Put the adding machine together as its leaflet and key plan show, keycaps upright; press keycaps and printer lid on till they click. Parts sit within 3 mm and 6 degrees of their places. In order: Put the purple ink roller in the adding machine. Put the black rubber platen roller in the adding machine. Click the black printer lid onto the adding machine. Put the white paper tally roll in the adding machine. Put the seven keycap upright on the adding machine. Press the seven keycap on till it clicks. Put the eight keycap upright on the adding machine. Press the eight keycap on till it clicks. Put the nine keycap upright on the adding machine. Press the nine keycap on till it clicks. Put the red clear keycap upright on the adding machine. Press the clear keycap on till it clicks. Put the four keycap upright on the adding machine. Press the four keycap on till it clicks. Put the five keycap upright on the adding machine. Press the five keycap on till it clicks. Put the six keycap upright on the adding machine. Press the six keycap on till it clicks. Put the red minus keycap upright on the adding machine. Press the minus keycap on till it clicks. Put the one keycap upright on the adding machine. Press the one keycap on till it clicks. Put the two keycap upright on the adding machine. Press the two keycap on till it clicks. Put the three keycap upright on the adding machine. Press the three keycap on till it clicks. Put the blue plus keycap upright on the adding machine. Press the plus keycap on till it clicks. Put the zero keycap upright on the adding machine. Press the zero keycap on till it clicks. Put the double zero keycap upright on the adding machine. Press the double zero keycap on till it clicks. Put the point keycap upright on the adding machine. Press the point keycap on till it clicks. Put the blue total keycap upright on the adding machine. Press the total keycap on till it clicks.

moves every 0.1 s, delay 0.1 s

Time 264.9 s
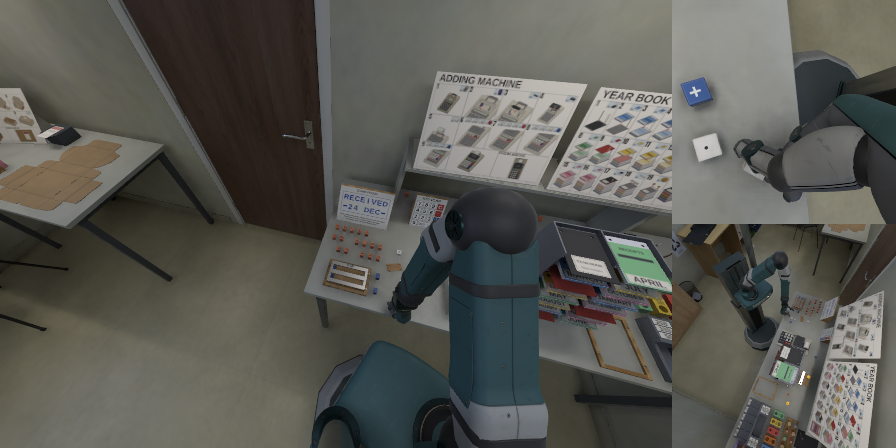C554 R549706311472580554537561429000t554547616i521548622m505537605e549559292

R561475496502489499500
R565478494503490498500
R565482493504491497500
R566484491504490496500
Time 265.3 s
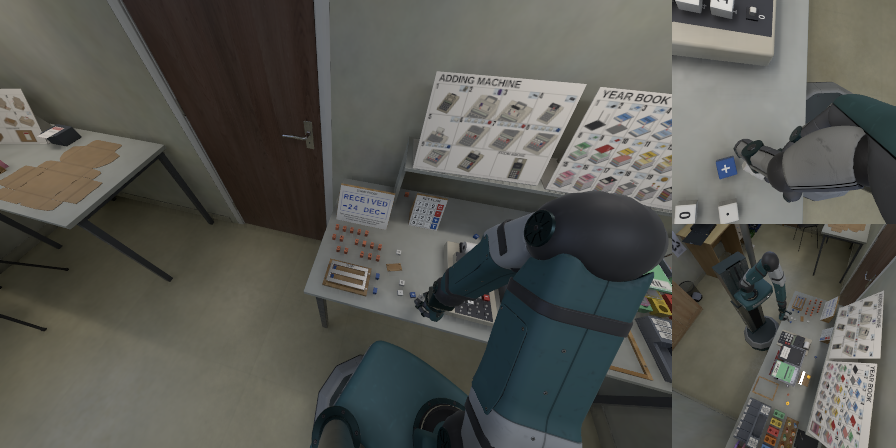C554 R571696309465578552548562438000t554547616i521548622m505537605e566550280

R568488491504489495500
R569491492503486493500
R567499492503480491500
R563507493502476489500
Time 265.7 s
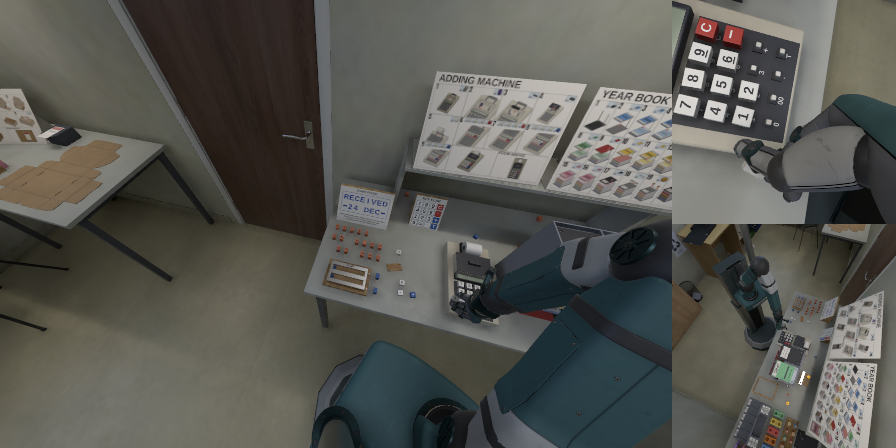C554 R601690305462579549564560452000t554547616i521548622m505537605e584549268

R551514495501476489500
R537517497501479490500
R521517498500487493500
R509514498500494497500
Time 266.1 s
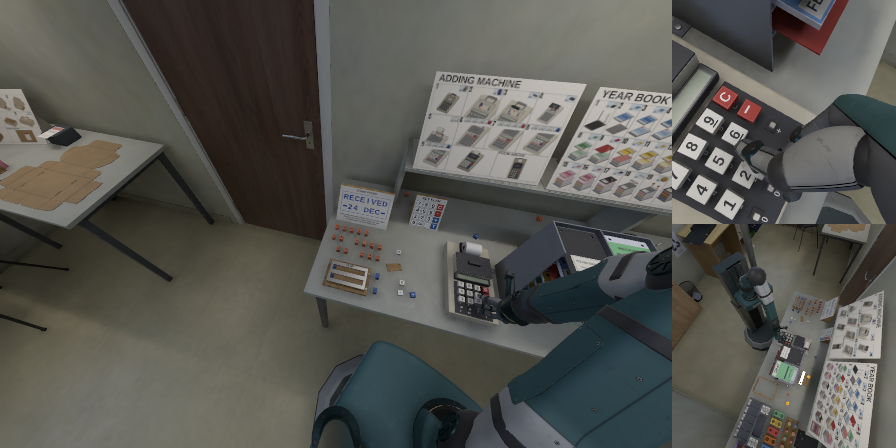C554 R618695303459583538582552475000t554547616i521548622m505537605e592554268

R503508499
R501503499
hold
hold
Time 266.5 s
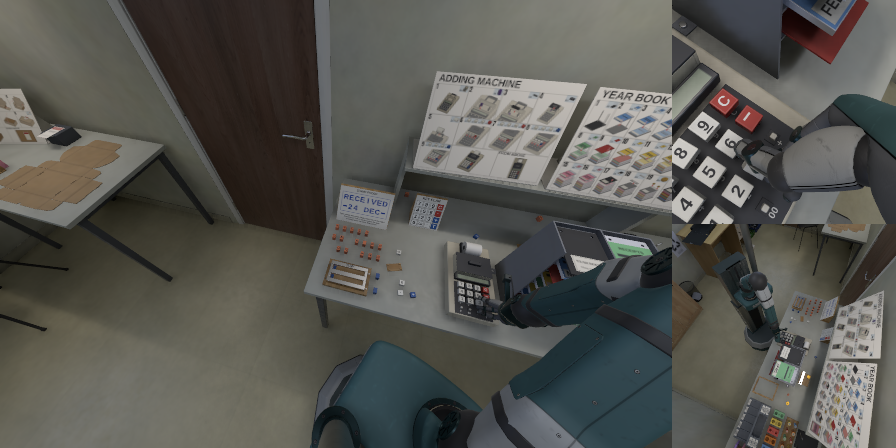C554 R620698303459584536584550479000t554547616i521548622m505537605e596557269

R500501499500499499500
R500502499500498499500
R500503499
R500503500
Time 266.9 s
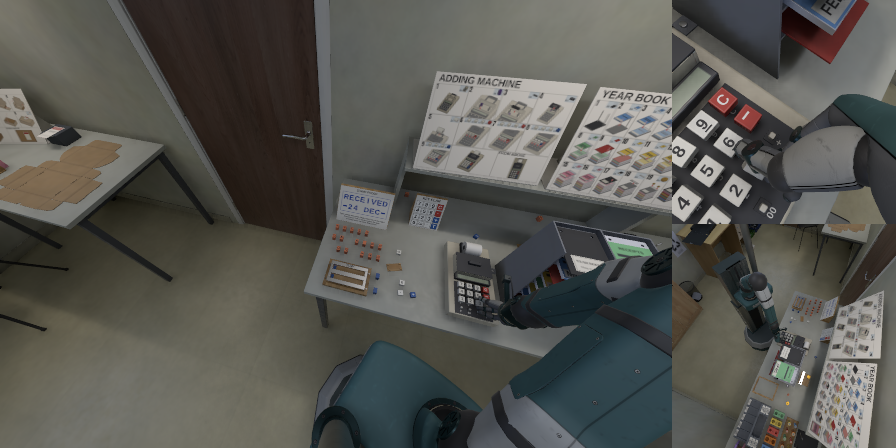C554 R620699302460584535585549481000t554547616i521548622m505537605e596557269

R500502500
R501501501
R501501501
R501501501
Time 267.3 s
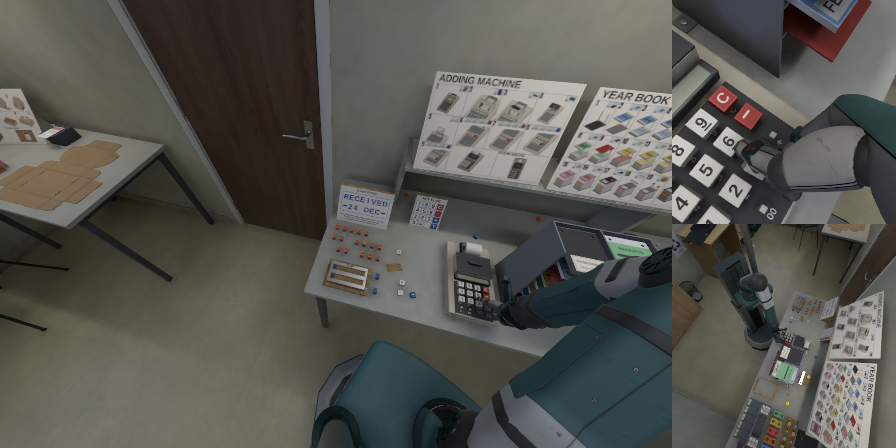C554 R620700302460584535585549481000t554547616i521548622m505537605e597558269

R500501500
hold
hold
hold
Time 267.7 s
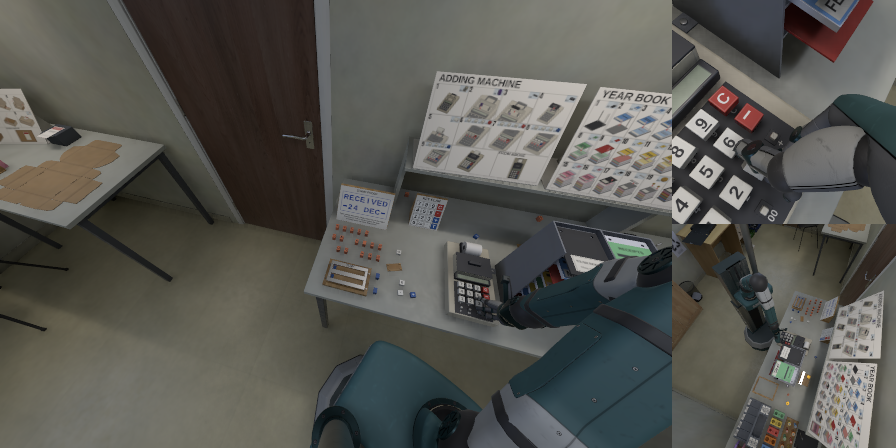C554 R621700303460584535585549481000t554547616i521548622m505537605e597558270

Rt502496501
Ri500501500
Rt502496501
Rt502497500
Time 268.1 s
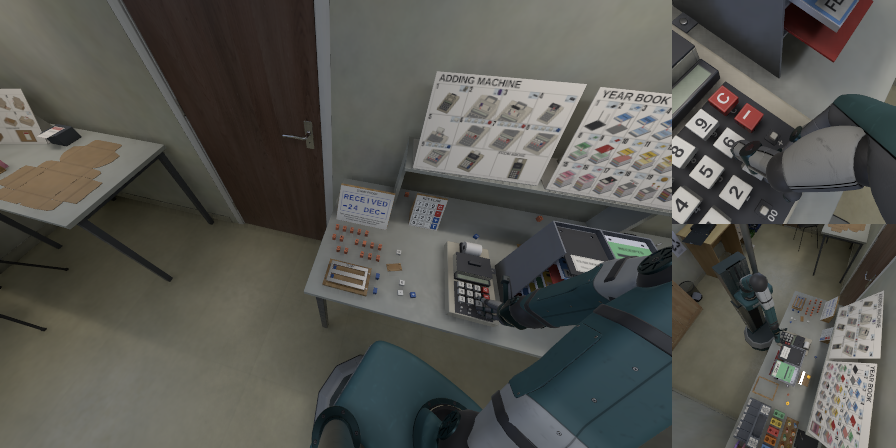C554 R621700303460584535585549481000t556544617i521548622m505537605e597558270

Rt501499500i500499499
hold
Rt500501500i500499500
Ri500499500
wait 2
R500491500t507501496
R501483502
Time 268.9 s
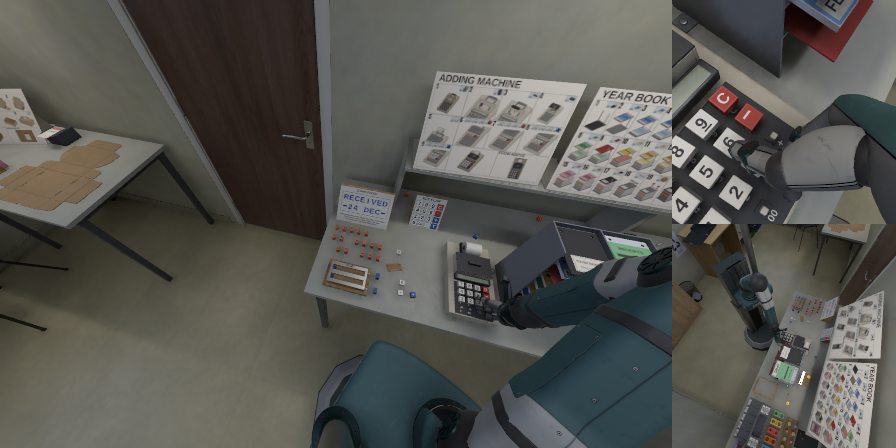C554 R621700303459584535585549481000t557544617i521547621m505537605e597558270

R503482507500499500500
R505489512i500501500
R505499511500499500500t501500500
R503507507500499500500
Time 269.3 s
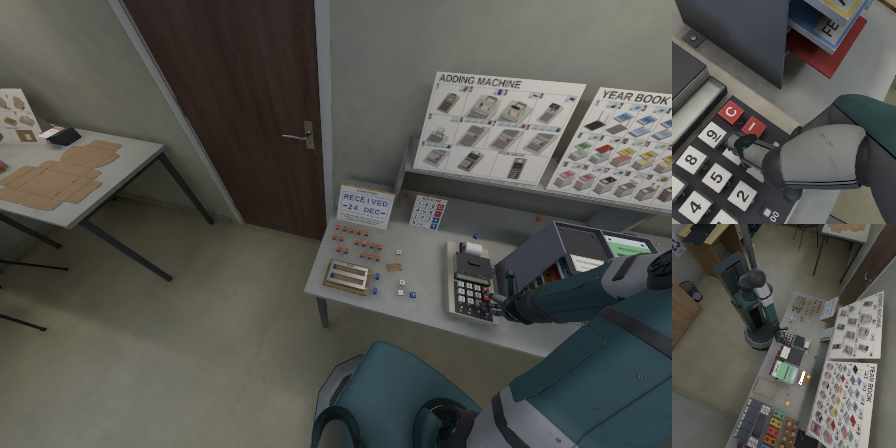C554 R622694306459584535585549481000t564545613i521547621m505537605e594555268

R501509502
R500509500
R500507500
R500507500i500502502
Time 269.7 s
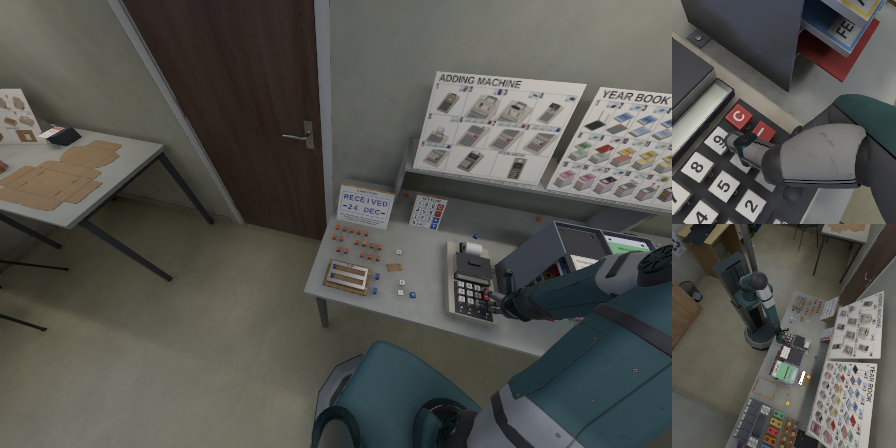C554 R623697307459584534585549482000t564545613i521546620m505537605e595557270

R499507500i500506504
R498507500i499509505
R498507500i499514506
R497506499i500519508
